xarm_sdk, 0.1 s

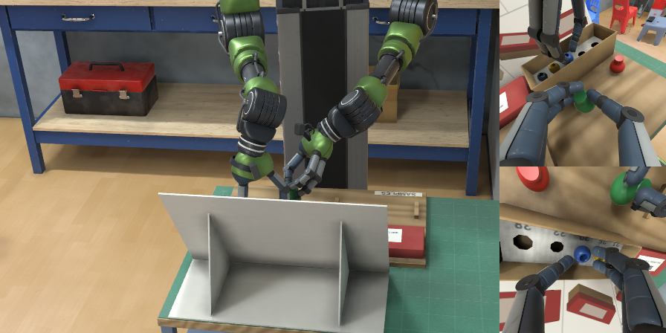R 557 -156 73, 11 29 -95, -25 93 25, 28, tips 0 -23 146, 12 22 147, -12 22 147. L 460 -104 71, 64 -52 -57, -74 -63 -25, 9, tips 0 14 144, 12 -7 143, -12 -17 147. Base. Camera 2076 -109 1074, -86 -5 -50, -2 100 -7
right.set_servo_cartesian([557.3, -156.2, 72.7, 165.1, 10.1, -167.6])
right.set_gripper_position(186)
right.move_thumb(0.0, -22.8, 145.5)
right.move_index(11.5, 21.7, 146.6)
right.move_middle(-11.5, 22.0, 146.6)
left.set_servo_cartesian([460.0, -104.3, 70.5, -156.5, -51.6, -68.3])
left.set_gripper_position(59)
left.move_thumb(0.0, 13.7, 143.8)
left.move_index(11.5, -7.2, 142.9)
left.move_middle(-11.5, -17.0, 147.2)
base.move(0.0, 0.0, 0.0)

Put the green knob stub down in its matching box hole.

right.set_servo_cartesian([556.8, -156.1, 101.7, 164.1, 11.3, -166.8])
right.set_gripper_position(183)
right.move_thumb(0.0, -22.3, 145.5)
right.move_index(11.5, 21.6, 146.5)
right.move_middle(-11.5, 21.5, 146.5)
left.set_servo_cartesian([463.4, -101.0, 104.1, -167.0, -56.4, -57.7])
left.set_gripper_position(0)
left.move_thumb(0.0, 5.3, 140.5)
left.move_index(11.5, -6.6, 142.9)
left.move_middle(-11.5, -3.3, 142.7)
base.move(0.1, -0.1, 0.0)
